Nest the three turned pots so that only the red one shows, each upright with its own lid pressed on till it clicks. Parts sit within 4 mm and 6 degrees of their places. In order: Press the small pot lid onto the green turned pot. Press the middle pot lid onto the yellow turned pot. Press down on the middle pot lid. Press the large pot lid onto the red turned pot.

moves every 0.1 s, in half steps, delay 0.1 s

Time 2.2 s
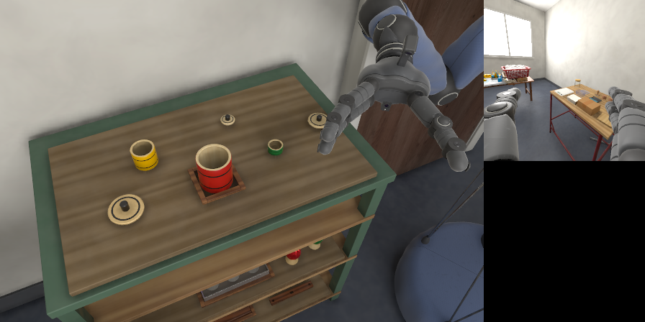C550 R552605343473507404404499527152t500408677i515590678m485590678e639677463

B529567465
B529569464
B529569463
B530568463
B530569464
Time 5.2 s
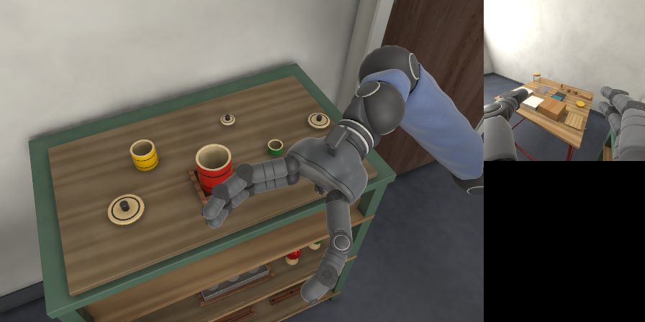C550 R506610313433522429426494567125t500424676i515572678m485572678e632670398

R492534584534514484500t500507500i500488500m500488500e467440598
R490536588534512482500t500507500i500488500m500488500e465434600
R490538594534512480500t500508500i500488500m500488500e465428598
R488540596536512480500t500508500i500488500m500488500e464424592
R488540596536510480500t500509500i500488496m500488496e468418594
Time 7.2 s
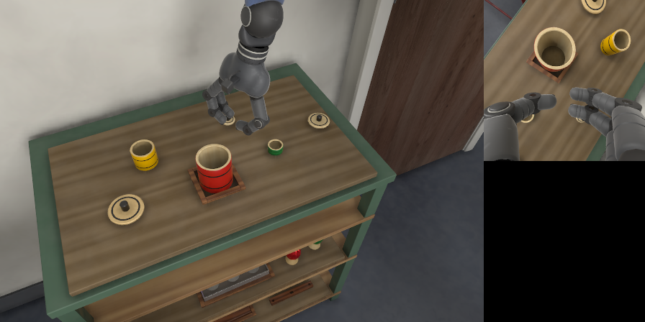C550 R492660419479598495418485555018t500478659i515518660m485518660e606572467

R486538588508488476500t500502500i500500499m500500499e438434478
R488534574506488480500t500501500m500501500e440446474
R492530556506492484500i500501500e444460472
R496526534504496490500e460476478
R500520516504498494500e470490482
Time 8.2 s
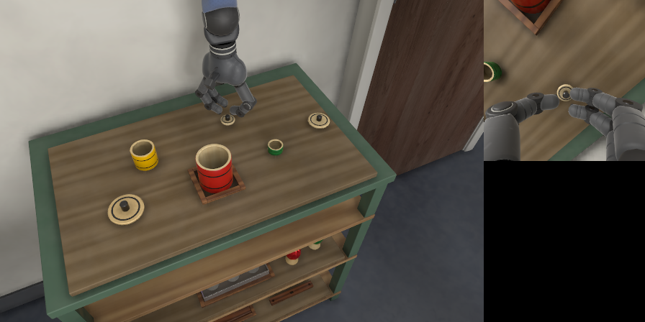C550 R489673441500600500411500546016t500480659i515518660m485518660e592558461

hold
hold
R502496498
hold
R504492496
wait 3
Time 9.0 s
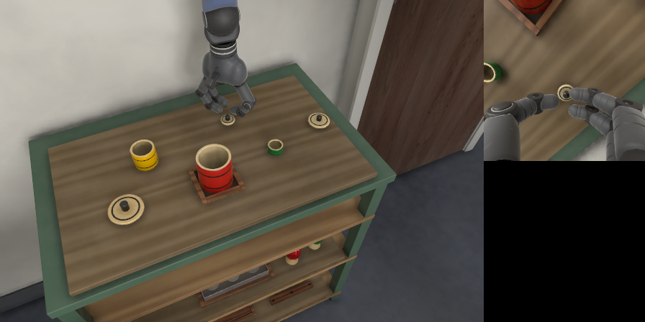C550 R490672441500600500411500546016t500480659i515518660m485518660e592557461

R500498498
R500500496e490498494
R500504496e490492494
R500504498e490494494
R500506498e486494492
R498506496e490494492
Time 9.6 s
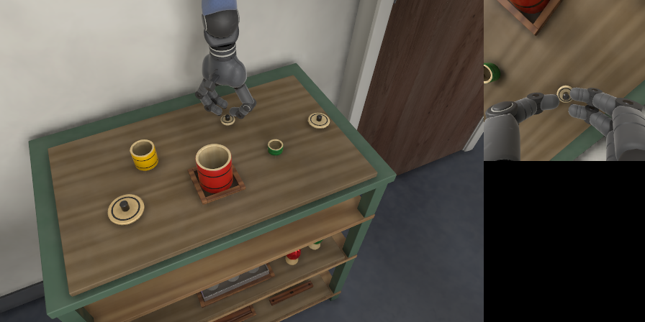C550 R489674441500600500411500546016t500480659i515518660m485518660e591555460

R500506496e488492492
R500506496e488494492
R500506498e488496492
R502508498
R500506498
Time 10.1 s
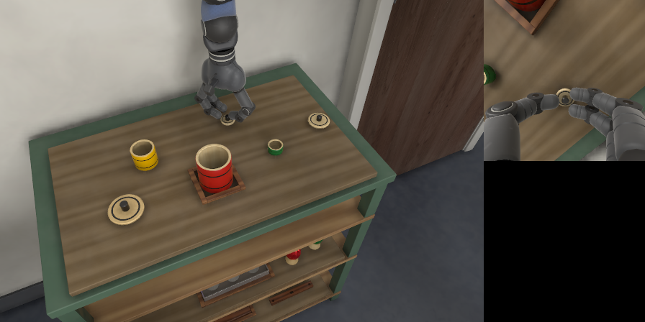C550 R489677440500600500411500546016t500480659i515518660m485518660e589553459

R500508498
R502506498
R502506496
R502504496
R502504498
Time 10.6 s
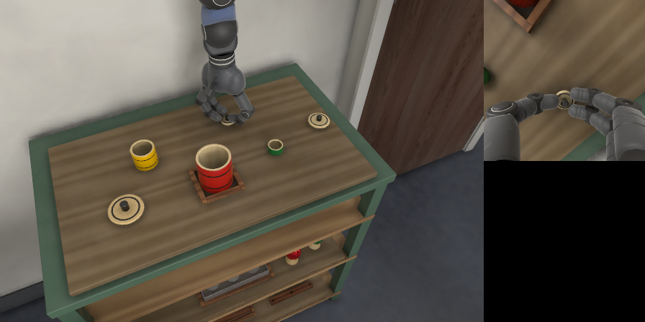C550 R489680440500600500411500546016t500480659i515518660m485518660e588554459

R502504498
R502506498
R502504498
R502502498
R502496498
hold
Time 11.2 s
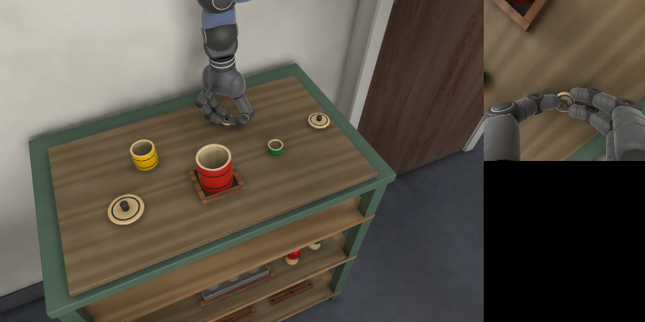C550 R489681440500600500411500546015t500480659i515518660m485518660e588555458

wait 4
R502494496
hold
R502494498
R502494500
R502496500
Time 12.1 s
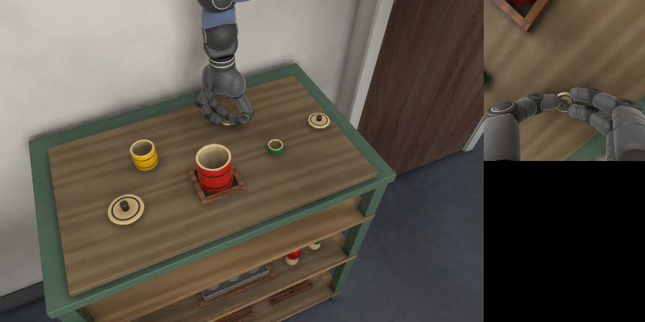C550 R489681440500600500411500546015t500480659i515518660m485518660e588555459

R502498498
R502500498
hold
hold
hold
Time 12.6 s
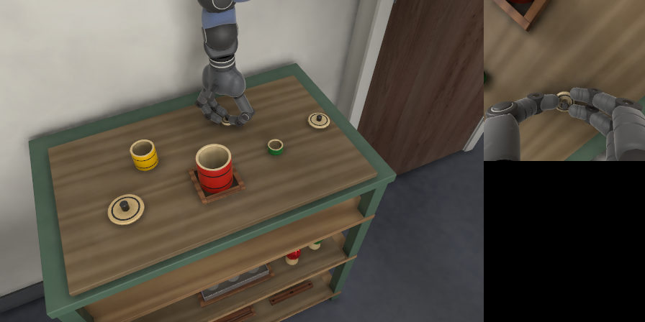C550 R489681440500600500411500546015t500480659i515518660m485518660e588555459

Rt500505500i500496500m500495500
hold
Rt500505500i500496500m500495500
Rt500501500i500495500m500499500
Rt500498500m500501500
Ri500495501
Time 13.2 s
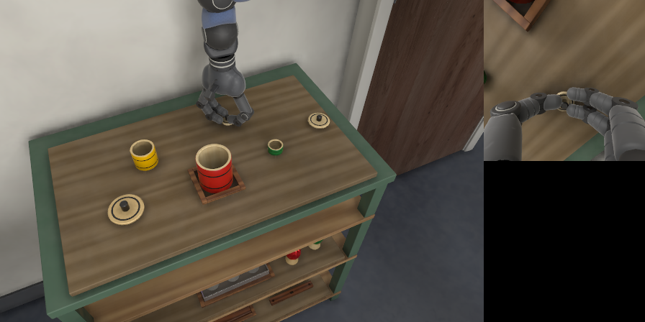C550 R489681440500600500411500546007t500485659i515512660m485515660e588555459

Ri500495501
Rt500501500i500501500m500499500
Rt500504499i500500499m500497499
Rt500505498i500499498m500496498
R502494498
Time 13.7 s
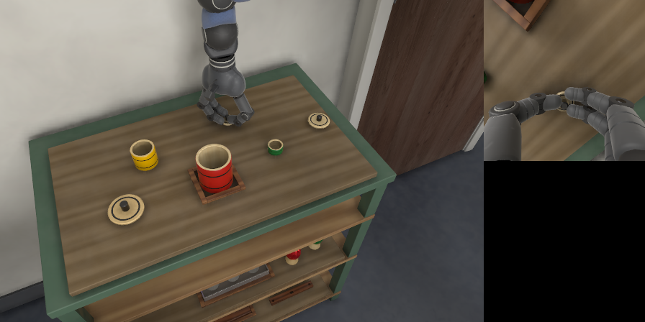C550 R489681440500600500411500546004t500485658i515509660m485515660e588555459

R502490498m500496499
R502480496
R504470496500498500500
R512464490500496500500
R524466482500494500500
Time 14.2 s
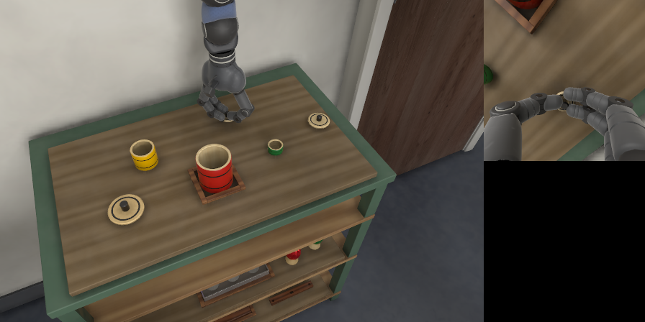C550 R489676440500600500411500545003t500485658i515508659m485514660e590553460

R540472470500490500500
R556480458500484500500
R568488448500480500500e534490522
R574492444500478500500
R572496446500480498500
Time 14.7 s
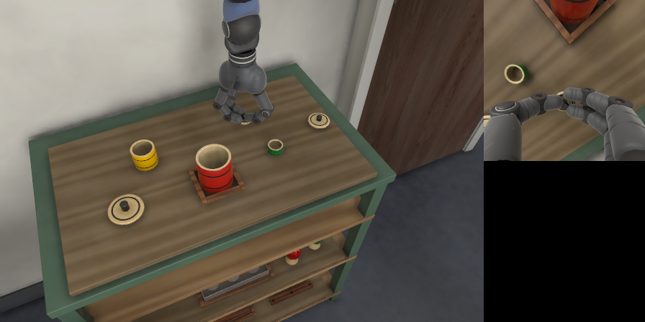C550 R504672429499600501405499532003t500485658i515508659m485514660e600550466

R560498454500482498500
R542498466498488498500
R530498476498492498500
R518496486
R508496492500498500500
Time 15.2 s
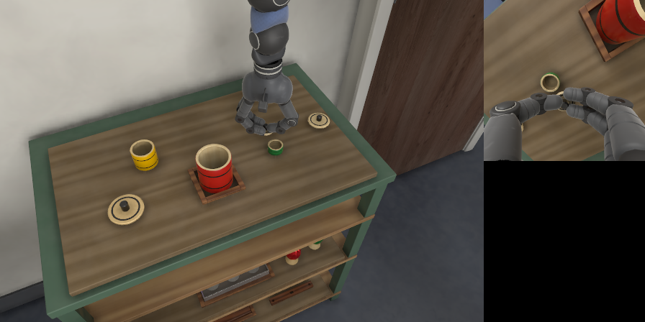C550 R514672421500600500402500522003t500485658i515508659m485514660e604551469

hold
hold
Rt500503499i500499500m500495498
hold
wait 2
R506498492
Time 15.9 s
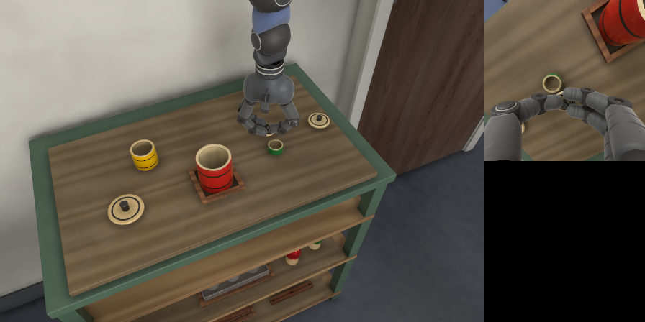C550 R515672421500600500402500521003t500486659i515507659m485514661e605551469

R510500484
R518502474
R522504468
R520504472
R516506476
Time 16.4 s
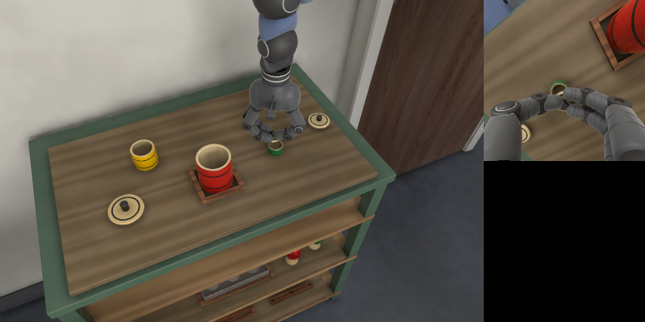C550 R519673415500600500402500521003t500486659i515507659m485514661e605552469

R510508484e496502498
R504510492
R500510498
R502510498
R502510498
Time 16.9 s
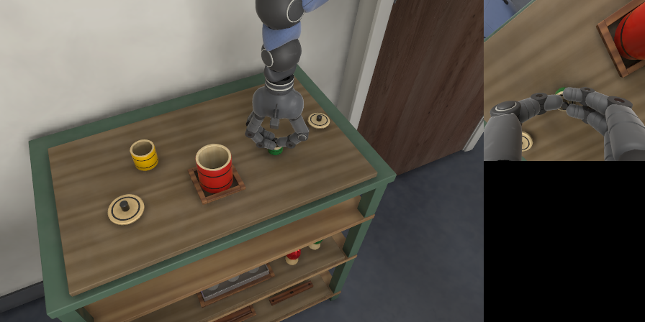C550 R520677414500600500402500521003t500486659i515507659m485514661e604552468

R504510498
R504514498
R502514498
R502514498
hold
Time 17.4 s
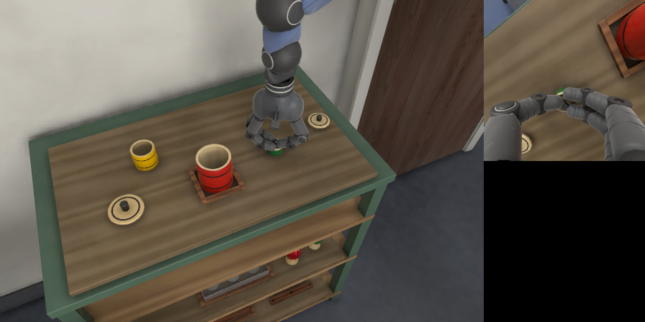C550 R520677414500600501402499521003t500485657i515507659m485515659e604553468

R504508498
R504504498
R504500498
R504496498
R502496498
hold
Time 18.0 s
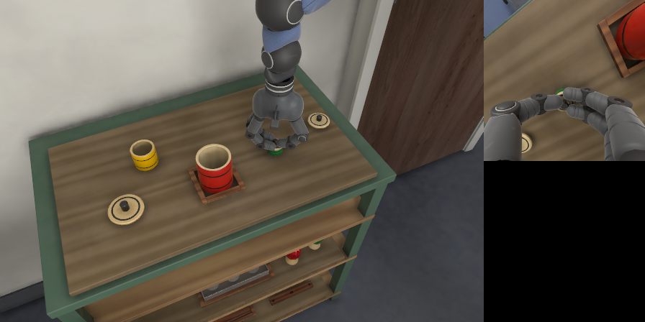C550 R520677414500600500402500521003t500486658i515507659m485514660e604553468

hold
R504494498
R502488498
R500478498
R498470498
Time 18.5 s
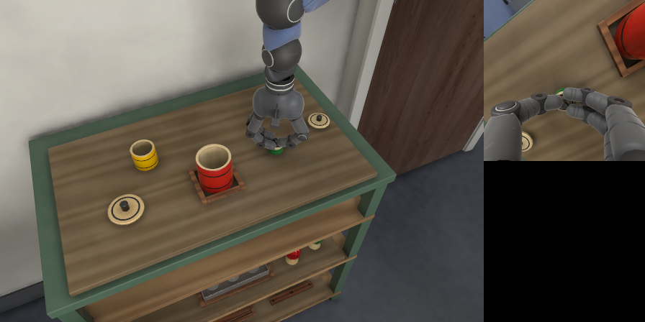C550 R520675414500600500402500521003t500486659i515507659m485514661e604552469

R488466498
R472466496
R452468496e460484480
R434474498e444470472
R416478498500502500500e434466460
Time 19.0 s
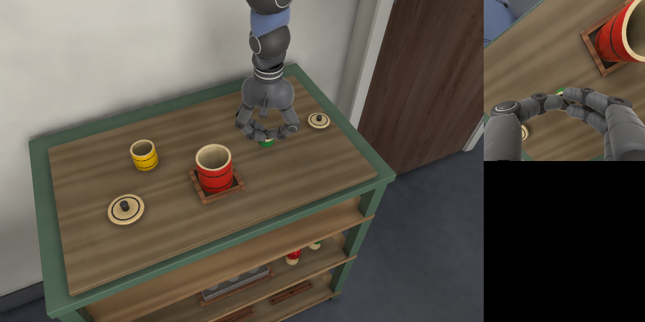C550 R510668414500600500402500521003t500486659i515507659m485514661e598547465

R402480497e426478454
R396482495
R398486495e418474438
R396484497e418470434
R394480497502502502500e420486430
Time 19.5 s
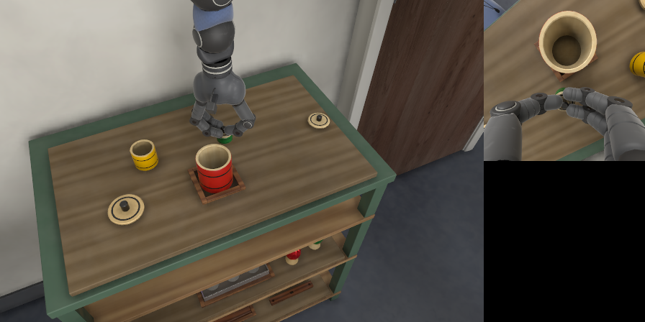C550 R483664414501600500403501522003t500486659i515507659m485514661e577540450

R396484497e420506424
R400486495e424512422
R406486496e430512424
R416486498502502502500e434512424
R432486498
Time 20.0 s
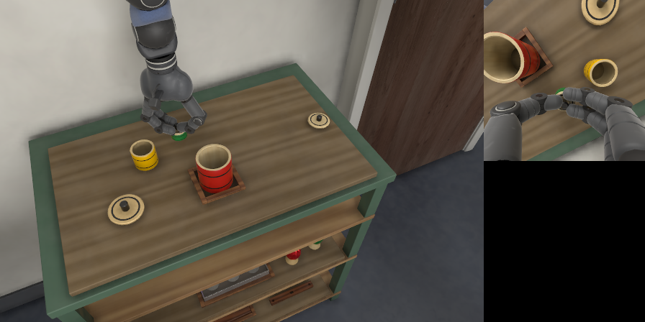C550 R456661414501600500403501524003t500486659i515507659m485514661e559540431

R450492496
R470496498
R482494500
R492496498
hold
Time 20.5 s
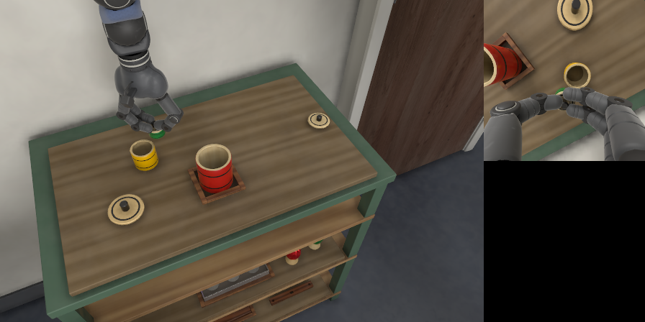C550 R447660414500600500403500524003t500486659i515507659m485514661e552542422

hold
R504496498
hold
hold
hold
R498498492
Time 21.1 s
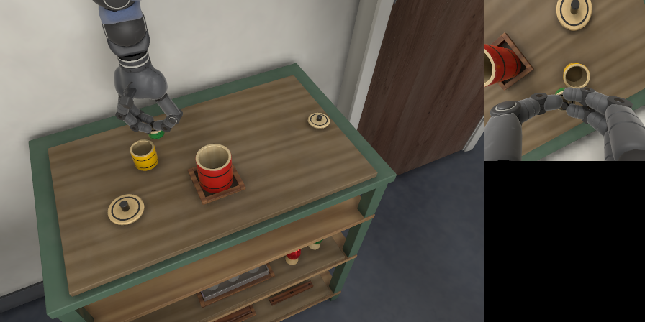C550 R447660414500600501403500524003t500486659i515507659m485514661e552542422

R492498486
R482500476
R474502470
R474504466
R478504472
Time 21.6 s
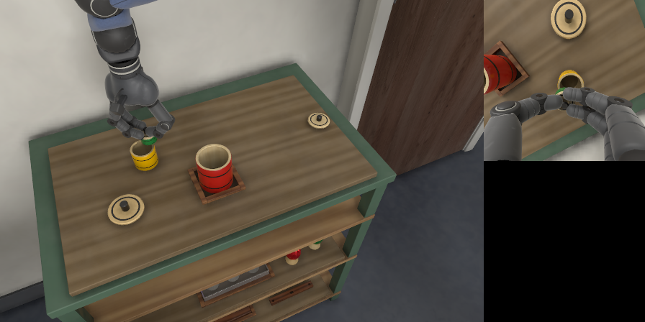C550 R442661408500600501403500524003t500486659i515507659m485514661e547544415

R486506480
R496510490
R500518494
R502524496
R502526498
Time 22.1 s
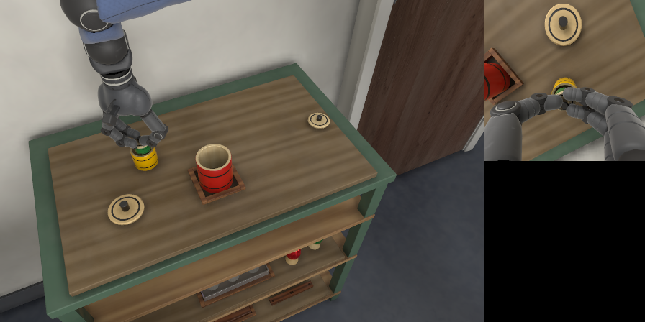C550 R440666406500600500403500524003t500486659i515507659m485514661e545548410

R502522498
R502516498
R504510496
R504502498
hold
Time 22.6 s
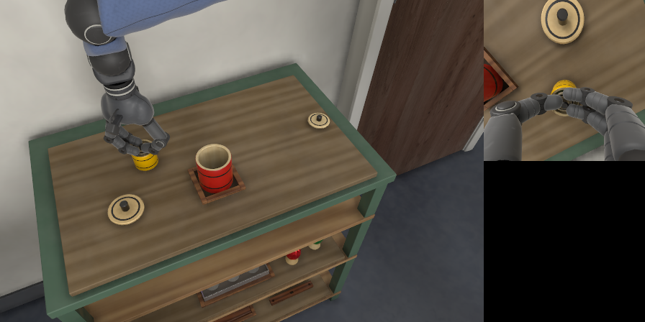C550 R440671406500600501403500524003t500486659i515507659m485514661e545551409

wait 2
Rt500502499m500498499
Rt500500501m500499500
Rt500498500i500502500m500502500
Rt500497500i500503500m500503500
Rt500496499i500505500m500504499
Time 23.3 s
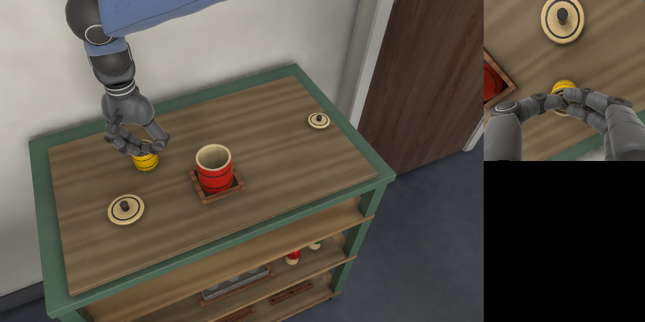C550 R440671406500600501403500524004t500485659i515507659m485515661e545551409

Rm500503500
Rt500498500
Rm500499500
R502492496m500499500
R504486496e490496486
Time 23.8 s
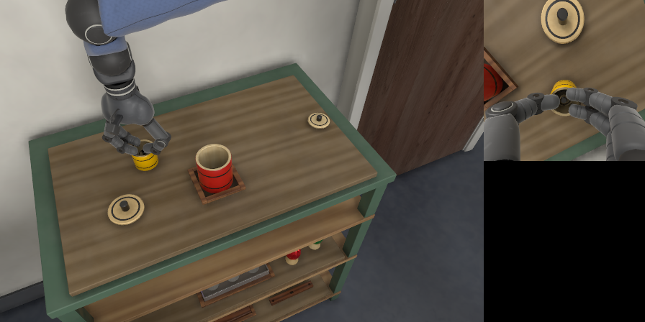C550 R440671406500600501403500524012t500481658i515512659m485518660e545551409

R508472498t500501500i500504500
R516458502i500504501
R532448508i500504501
R550446514
R560452514
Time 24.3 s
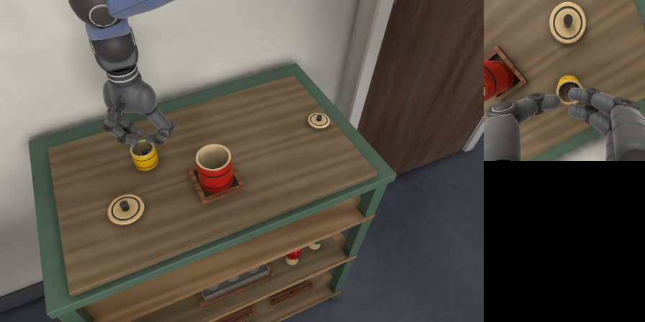C550 R445661407500600501403499524013t500482659i515516659m485518660e550542419

R558460514
R546472510m500499500
R530482504
R516490500
hold
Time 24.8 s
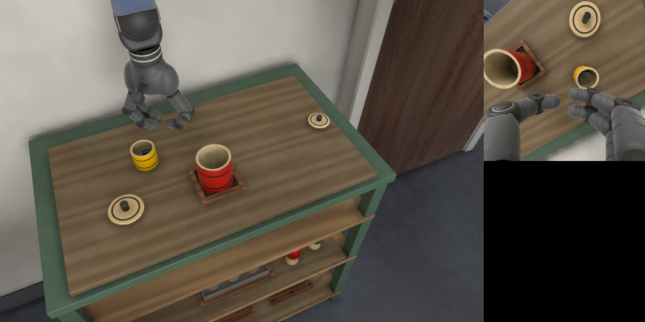C550 R455654410500600501403499524013t500482659i515516659m485517660e558538431

hold
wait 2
Ri500501501m500501500
Rt500491508i500509508m500509507
R502496498t500471518i500531519m500531518
Rt500444520i500550519m500550519
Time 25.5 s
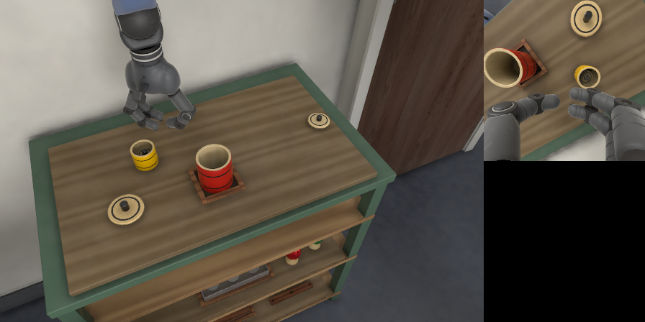C550 R456654410500600501403500524023t500477663i515522665m485522665e558538431

Rt500443510i500557510m500557510
Rt500457500i500540501
Rt500478496i500520498
Ri500512498m500512498
Rt500496499i500507498
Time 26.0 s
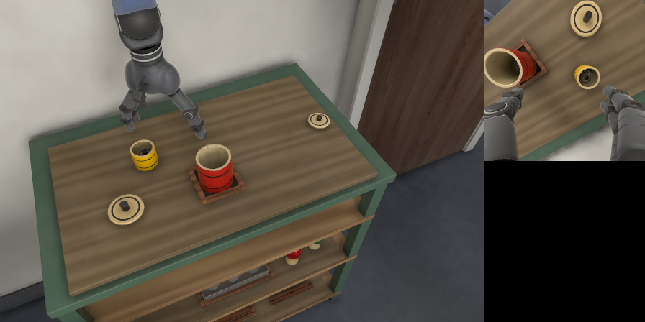C550 R455654410500600501403500524151t500410677i515584680m485584680e558538431

R504496498t500503500i500498499m500498499
R512498500t500512500i500489500m500489500
R522498502i500489500e508500510
R538502508t500510499i500490499m500490499e520500524
R556502514t500507499i500490499m500490499e534500540
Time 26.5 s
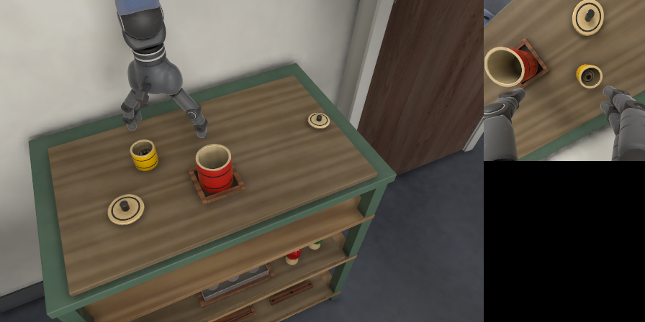C550 R457655411500600501403500524138t500419677i515579679m485580679e560537432

R574506520t500506499i500489499m500490499e546486550
R586504524t500506500i500488500m500489500e556478556
R596508524t500507500i500487500m500488500e564488560
R598510527t500508500i500487500m500487500
R596508526t500508500i500488500m500488500
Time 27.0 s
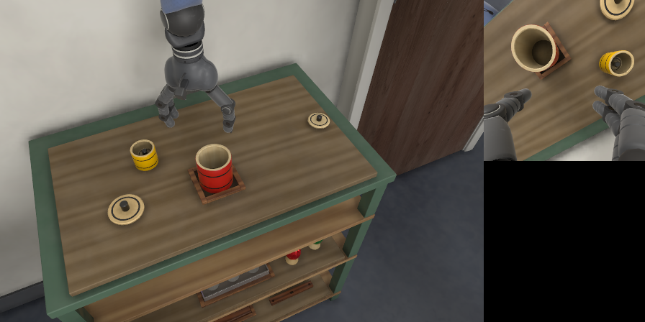C550 R479657417499600501403499524108t500431677i515560678m485561678e578533451

R596510526t500508500i500488500m500488500
R596510524t500509500i500488500m500488500e568508550
R594508524t500509500i500488500m500488500e568504546
R596508524t500510500i500488500m500488500e576508548
R596510526t500510500i500488500m500488500e578514546
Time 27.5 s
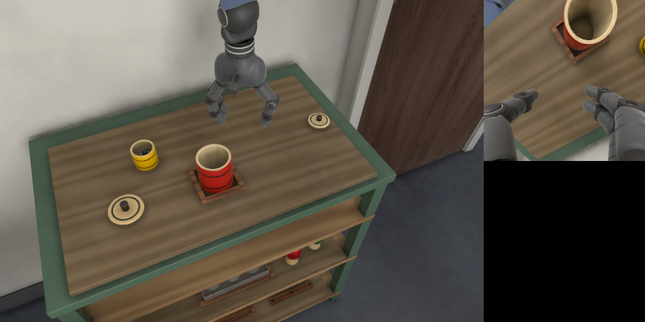C550 R504660424499600501403499524076t500444677i515542678m485543678e599534465

R596510526t500512500i500488500m500488500e578512542
R596508526t500512500i500488500m500488500e578510538
R596508524t500512500i500488500m500488500e584518538
R596510524t500512500i500489500m500488500e588528536
R596512524t500512500i500495500m500495500e588528532
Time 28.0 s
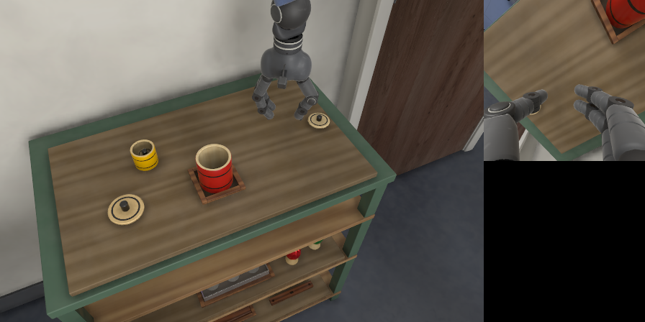C550 R527663431499600500403499524044t500460677i515526678m485527678e617536474

R592512524t500512500i500496500m500495500e586522528
R580512522t500512500e574510522
R564516516t500501499i500497499e556514514
R540514508t500503499i500496499m500495499e534514508
R522512504t500501500i500500501m500499500e518512504
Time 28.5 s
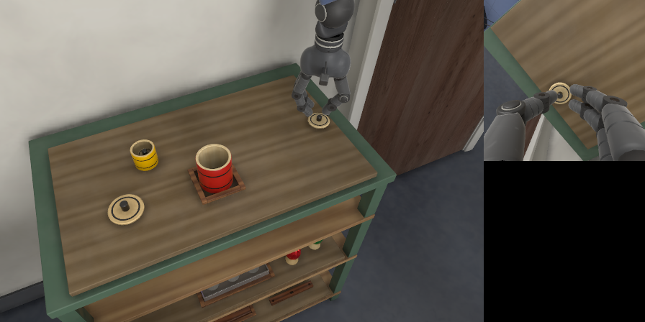C550 R548667437500600500403500524020t500476676i515519678m485519678e638541481

R508504500t500505500i500499500m500498500e506502502
R504502498t500506499i500497499m500497499
Rt500499500i500501500m500501500
Rt500501500
Rt500500501
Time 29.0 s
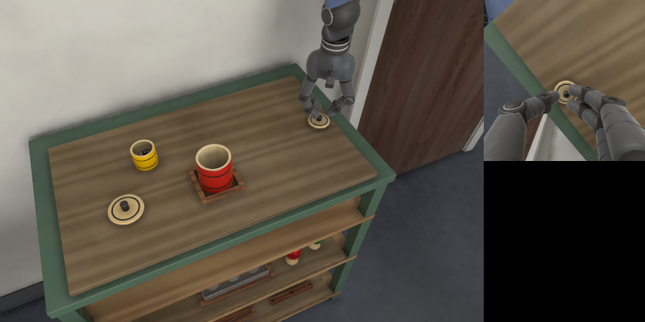C550 R551669437500600500403500524016t500479676i515518678m485517678e640542481

hold
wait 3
R500500498
R498504500
R498506500
R498508500
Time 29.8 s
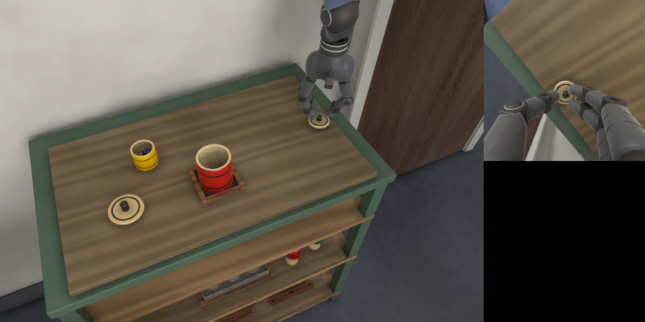C550 R550671438500600500403500524016t500480677i515518678m485518678e639542481

R498508500
R498508498
R500506498
R502508498
R502508498
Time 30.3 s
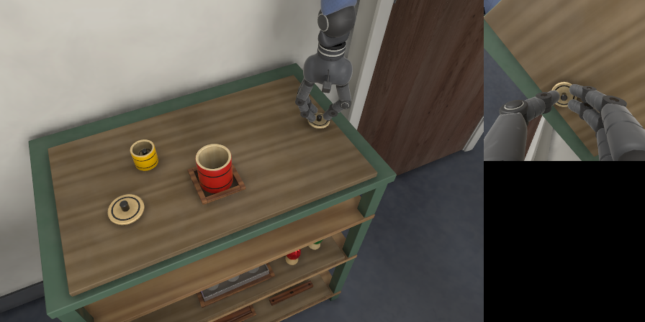C550 R550674438500600500403500524016t500480677i515518678m485518678e638543481

R502506498
R502506498
R502506498
R500506498
R500506498
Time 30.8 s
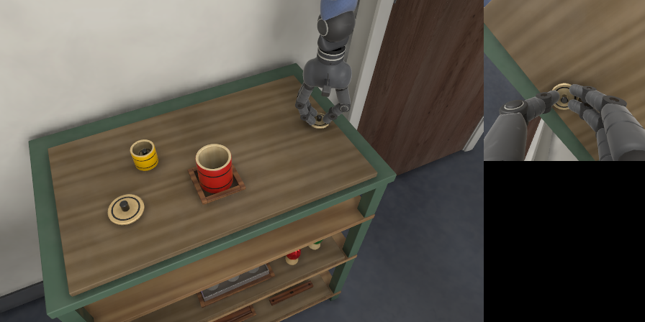C550 R550676438500600500403500524016t500480676i515518678m485518678e637544481

R502496498
hold
hold
hold
hold
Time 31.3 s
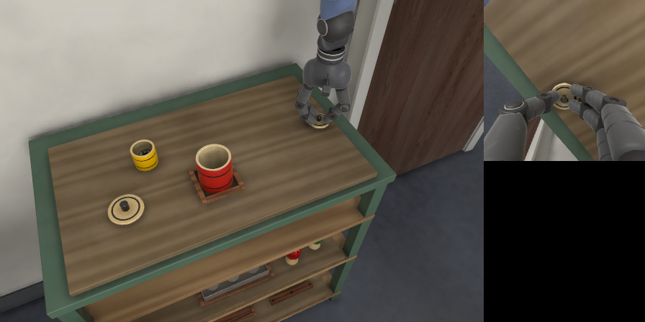C550 R550676438500600500403500524016t500480676i515518678m485518678e637544481

hold
hold
R500498498
hold
hold
R502498498
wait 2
Rt500505500i500495500m500496500
hold
Rt500505500i500495500m500495500
Rt500505500i500495500m500495500
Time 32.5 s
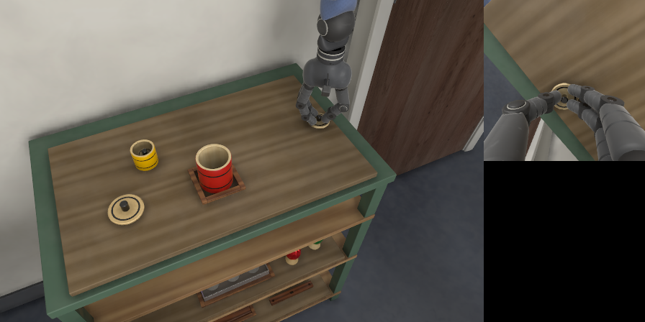C550 R550676438500600500403500524009t500484677i515515678m485515678e637544481

Rt500499500i500495500m500501500
Rt500499500i500495500m500501500
Rt500502499i500499499m500497499
Rt500508498i500497498m500493498
Rt500513495i500494496m500489496
Rt500514494i500492496m500488495
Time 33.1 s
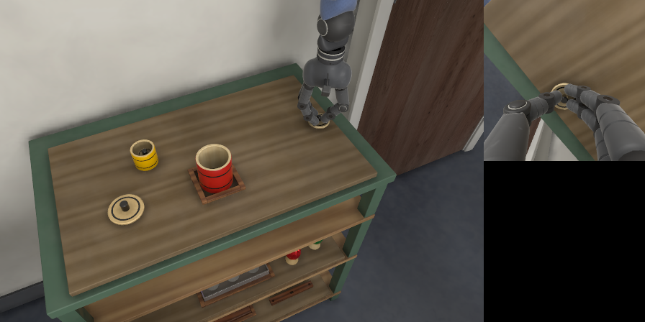C550 R550676438500600500403500524003t500486676i515508677m485514678e637544481

R502496498i500494498
R502492498t500511495m500487495
R500484498
R498474496
R492466494
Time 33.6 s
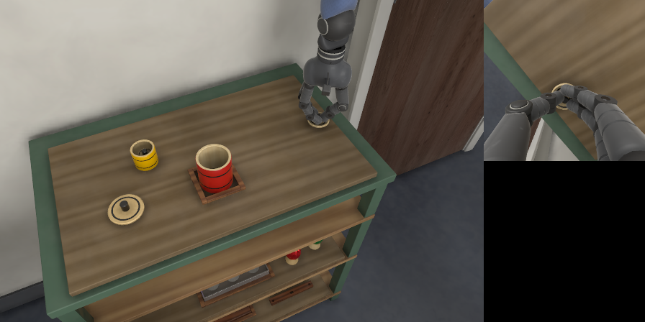C550 R550674438500600500403500524000t500488676i515502675m485515678e638544481

R476464492
R456466486
R432472482e434484482
R412478476
R402482473
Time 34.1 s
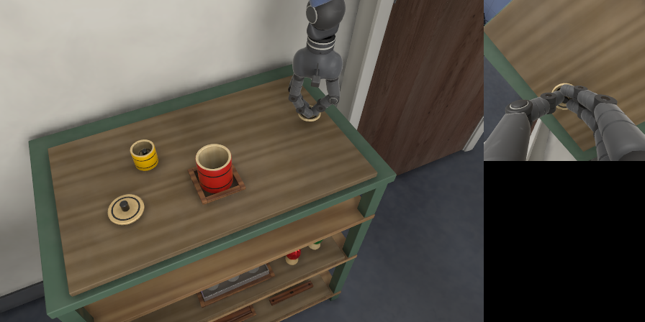C550 R541667436500600500403500524000t500488676i515502675m485515678e630541479

R400488473
R396486473e408492462
R400488473e406490456
R398486471e410494454
R398486471e414500452
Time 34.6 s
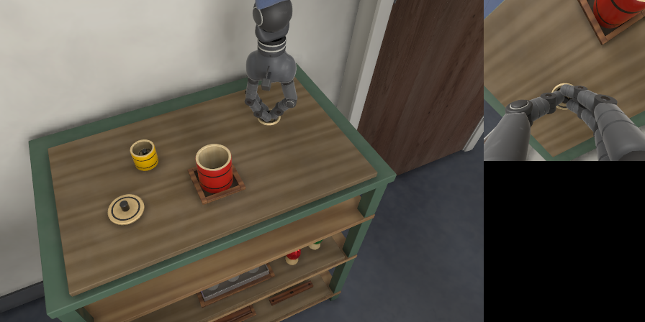C550 R511664429501600500403501524000t500488676i515502675m485515678e601537467

R398490473e412504446
R396486473e410500440
R398488471e412502436
R400488471
R398486473
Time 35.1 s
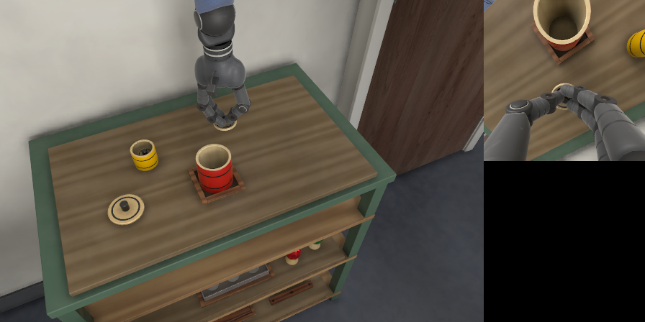C550 R483662423501600500403501524000t500488676i515502675m485515678e578537451

R398486473
R402488473e416510414
R410490474e422510414
R424490480e436512426
R444492486
